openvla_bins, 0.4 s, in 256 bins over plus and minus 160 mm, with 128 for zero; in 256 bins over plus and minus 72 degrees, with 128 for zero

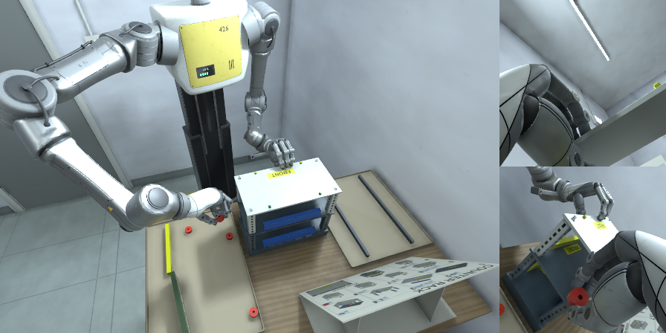R -89 145 749, 29 66 69, 73 -62 29, 18, tips 16 32 134, 26 67 135, 7 67 135, -11 47 60. L 116 2 844, 28 74 -61, 0 64 77, 25, tips 11 -2 133, 22 -42 120, 5 -43 116, -11 -42 114. Base. Camera 871, -2 -71 -71

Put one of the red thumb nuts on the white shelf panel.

151 105 110 123 104 114 9 127 128 128 128 128 128 128 128 128 128 128 128 128 128 128 128 128 128 60 128 128 128 128 128 128 128 128 128 127 129 128 128 128 128
